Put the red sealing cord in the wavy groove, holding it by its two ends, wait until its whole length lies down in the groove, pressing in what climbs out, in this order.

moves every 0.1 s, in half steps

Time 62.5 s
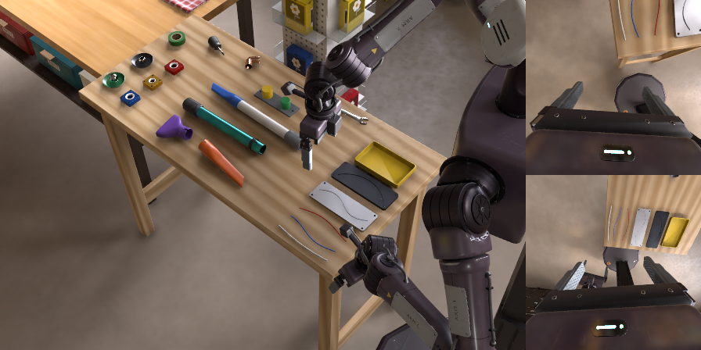C550 R516811526500600499553501585110e586705550 L534883483478594526583504556110e581814389

R502518485489512502500
R500526478487516501500e485518521
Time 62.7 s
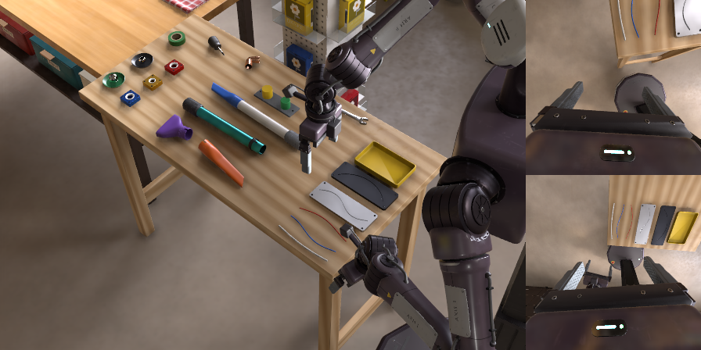C550 R516813524499600495557505582110e585706552 L534883483478594526583504556110e581814389

R502532473482520502500e484522524
R504536465479526501500e481526533
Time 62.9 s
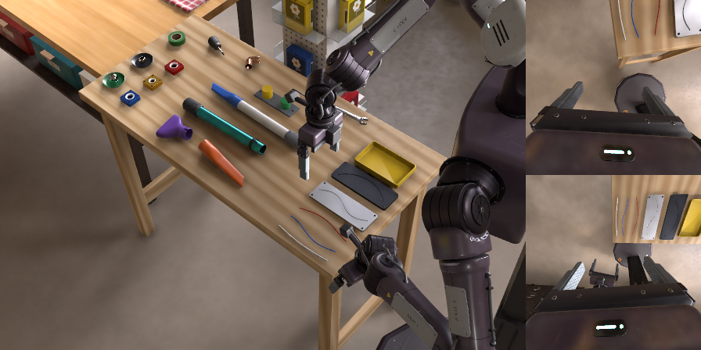C550 R516817520498599488564511576110e583708555 L534883483478594526583504556110e582814389

R505538456475532502500e478532540
R504538450471536499500e478538544
